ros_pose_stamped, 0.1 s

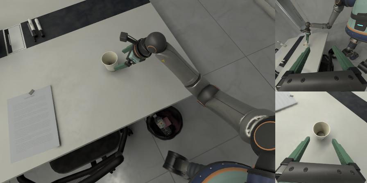R 547 -444 855, 65 -1 -76, -1 -100 0, 80. L 440 79 1079, -25 -88 -41, -85 40 -35, 80. Camera 314 -103 1470, 17 -34 -93, -94 -35 -4
right_pose: {position: {x: 0.5472, y: -0.4435, z: 0.8552}, orientation: {x: 0.937, y: -0.005, z: 0.348, w: 0.002}}
right_gripper: {position: 0.0800}
left_pose: {position: {x: 0.4400, y: 0.0793, z: 1.0790}, orientation: {x: 0.367, y: -0.754, z: 0.408, w: 0.362}}
left_gripper: {position: 0.0800}

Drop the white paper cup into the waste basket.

right_pose: {position: {x: 0.5721, y: -0.4423, z: 0.8282}, orientation: {x: 0.937, y: -0.004, z: 0.348, w: 0.002}}
left_pose: {position: {x: 0.4402, y: 0.0792, z: 1.0786}, orientation: {x: 0.367, y: -0.754, z: 0.407, w: 0.362}}
